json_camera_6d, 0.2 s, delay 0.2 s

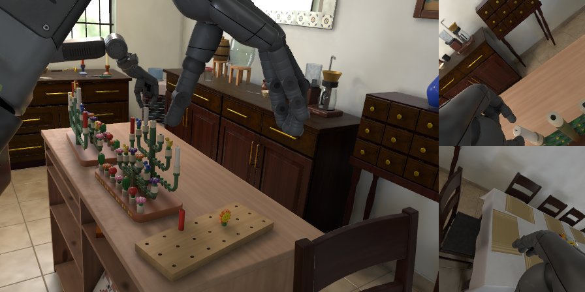R 13 -30 392, -9 94 33, 98 2 19, 96, tips 15 -12 123, 21 106 124, 4 106 125, -13 107 122, -28 104 102. L -255 -147 1340, -8 94 34, -81 13 -57, 12, tips 15 -28 124, 15 -65 125, 7 -45 65, -10 -42 57, -22 -41 52. Base. Camera 637, 8 -94 -34
{"right": {"position": [0.013, -0.030, 0.392], "rotation": [-0.174, -0.342, 0.923, 0.981, 0.022, 0.193], "gripper": 0.096, "thumb": [0.015, -0.012, 0.123], "index": [0.021, 0.106, 0.124], "middle": [0.004, 0.106, 0.125], "ring": [-0.013, 0.107, 0.122], "little": [-0.028, 0.104, 0.102]}, "left": {"position": [-0.255, -0.147, 1.340], "rotation": [0.574, 0.320, -0.753, -0.814, 0.129, -0.566], "gripper": 0.012, "thumb": [0.015, -0.028, 0.124], "index": [0.015, -0.065, 0.125], "middle": [0.007, -0.045, 0.065], "ring": [-0.010, -0.042, 0.057], "little": [-0.022, -0.041, 0.052]}, "base": [0.000, 0.000, 0.000]}

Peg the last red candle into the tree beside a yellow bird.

{"right": {"position": [0.013, -0.030, 0.392], "rotation": [-0.174, -0.343, 0.923, 0.981, 0.022, 0.193], "gripper": 0.096, "thumb": [0.015, -0.012, 0.123], "index": [0.021, 0.106, 0.124], "middle": [0.004, 0.106, 0.125], "ring": [-0.013, 0.107, 0.122], "little": [-0.028, 0.104, 0.102]}, "left": {"position": [-0.227, -0.169, 1.277], "rotation": [0.523, 0.326, -0.787, -0.848, 0.110, -0.518], "gripper": 0.014, "thumb": [0.015, -0.025, 0.124], "index": [0.015, -0.067, 0.125], "middle": [0.007, -0.042, 0.071], "ring": [-0.010, -0.041, 0.065], "little": [-0.021, -0.040, 0.058]}, "base": [0.000, 0.000, 0.000]}
